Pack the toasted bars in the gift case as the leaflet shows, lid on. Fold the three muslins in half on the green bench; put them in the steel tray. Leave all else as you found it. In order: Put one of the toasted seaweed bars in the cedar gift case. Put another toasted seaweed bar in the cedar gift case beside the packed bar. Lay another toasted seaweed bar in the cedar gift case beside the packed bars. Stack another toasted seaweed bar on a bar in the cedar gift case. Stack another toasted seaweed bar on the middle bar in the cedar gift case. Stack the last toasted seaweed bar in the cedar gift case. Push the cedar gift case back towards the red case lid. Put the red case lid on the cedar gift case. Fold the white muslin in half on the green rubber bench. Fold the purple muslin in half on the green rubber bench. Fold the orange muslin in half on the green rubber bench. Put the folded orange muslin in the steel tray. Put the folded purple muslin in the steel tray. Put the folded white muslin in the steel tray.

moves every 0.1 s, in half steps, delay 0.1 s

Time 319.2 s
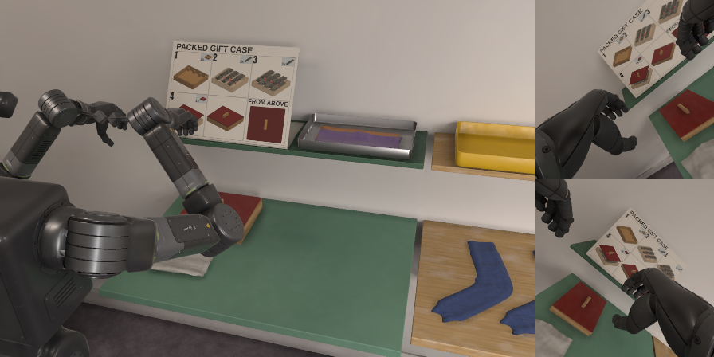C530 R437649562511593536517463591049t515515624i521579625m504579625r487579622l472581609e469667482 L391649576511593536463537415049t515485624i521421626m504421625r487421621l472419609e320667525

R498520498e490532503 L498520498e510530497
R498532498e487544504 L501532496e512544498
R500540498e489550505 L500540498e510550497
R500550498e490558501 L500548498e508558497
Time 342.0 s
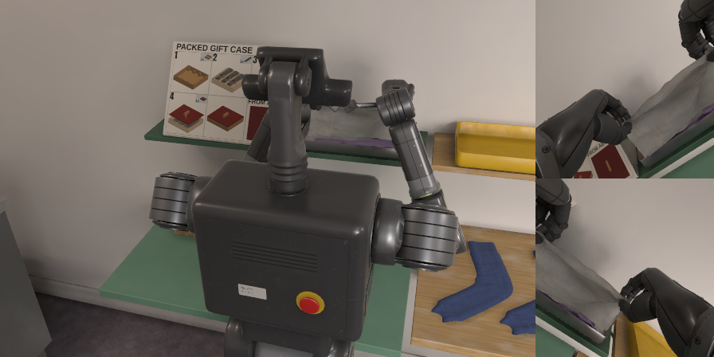C530 R578632561518579559513439578000t515545621i521557625m504556624r487553622l472555609e593675481 L533633575518579559467561428000t516458622i521444624m504444624r487448621l472445609e475675519

hold
hold
hold
hold
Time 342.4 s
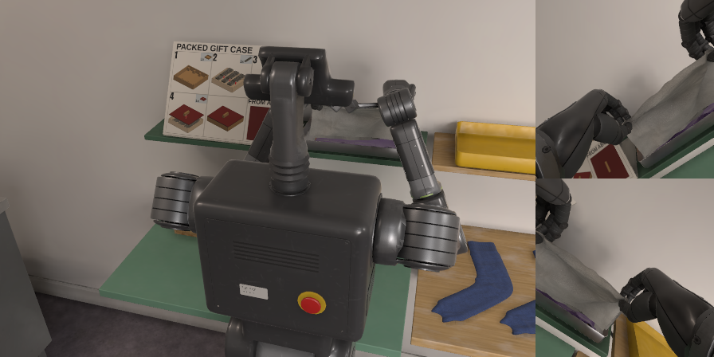C530 R578633561518579559513439578000t515545621i521557625m504556624r487553622l472555609e593675481 L533633575518579559467561428000t516458622i521444624m504444624r487448621l472445609e475675519

R498496502e508494501 L500498502e493496505
R501496506e514488502 L501496506e487490510
R504496517498500500500e518484502 L502496516e484484514
R505496523e518480504 L503494523498500500500e486480516
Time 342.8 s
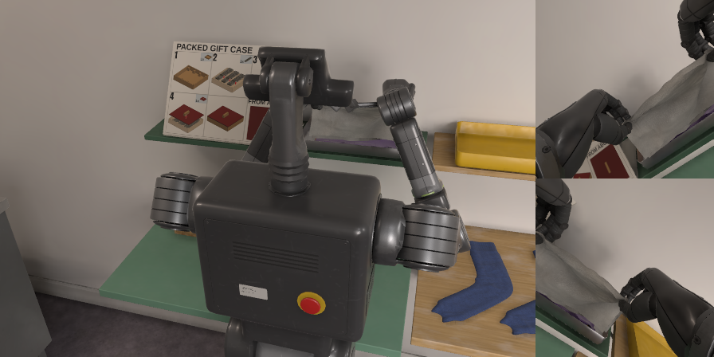C530 R578632562518579559513439578000t515545621i521557625m504556624r487553622l472555609e595674481 L533633576518579559467561428000t516458622i521444624m504444624r487448621l472445609e474674520

R506496529e524474505 L506496529e481474520
R508496531498500502500e528470505 L508494531498500500500e477468523
R508494533e517472508 L508494533498502502500e475464523
R508494533498500502500 L508494533e475462523
